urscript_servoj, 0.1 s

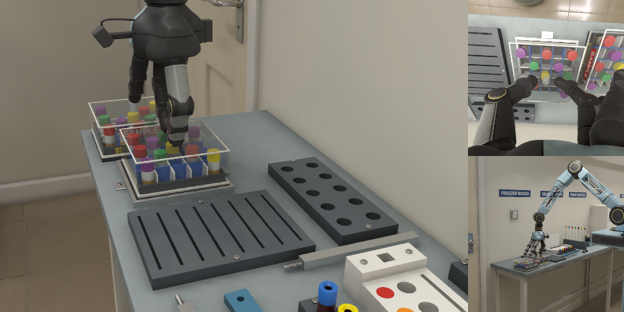R joints 4 46 28 111 -38 34 -38, 648 186 90, 0 -1 -100, 4 100 -1, 31, tips 0 -28 176, 30 123 158, 0 26 178, -30 119 162. Torso joints 591. Camera 439 -536 370, 36 84 -41, 92 -39 1
servoj([0.0750, 0.7945, 0.4915, 1.9297, -0.6653, 0.5872, -0.6654])
rq_move(203)
set_thumb([0.000, -0.028, 0.176])
set_index([0.030, 0.123, 0.158])
set_middle([0.000, 0.026, 0.178])
set_ring([-0.030, 0.119, 0.162])
set_torso([0.591])

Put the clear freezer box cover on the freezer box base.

servoj([0.0774, 0.7902, 0.4950, 1.9304, -0.6625, 0.5912, -0.6674])
rq_move(202)
set_index([0.030, 0.124, 0.158])
set_ring([-0.030, 0.124, 0.158])
